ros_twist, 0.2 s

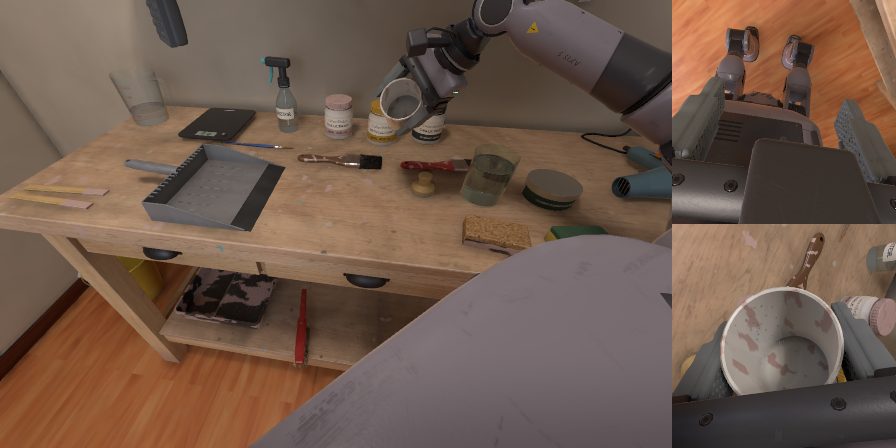R 498 -452 191, 59 20 -78, 80 0 61, 74. L 340 -34 374, 0 0 -100, 0 -100 0, 94. Camera 126 -49 399, 59 -43 -68, -59 -81 0

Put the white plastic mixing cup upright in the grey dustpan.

right_twist: {linear: {x: 0.101, y: 0.211, z: -0.035}, angular: {x: 0.47, y: 0.29, z: 0.00}}
right_gripper: {position: 0.064}
left_twist: {linear: {x: 0.000, y: 0.000, z: 0.000}, angular: {x: 0.00, y: 0.00, z: 0.00}}
left_gripper: {position: 0.094}
